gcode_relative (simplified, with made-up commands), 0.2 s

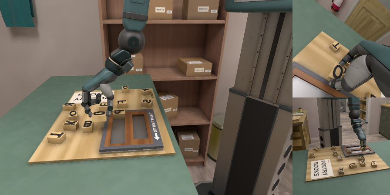R 556 -188 83, 4 13 -99, 84 -55 -4, 24, tips 15 18 124, 15 71 125, 6 44 67. Base. Camera 734 325 359, -52 -76 -39, -82 57 0

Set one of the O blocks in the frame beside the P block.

G91 G1 X-37.8 Y-10.6 Z-5.0 A-1.5 B3.3 C1.0 S9.4
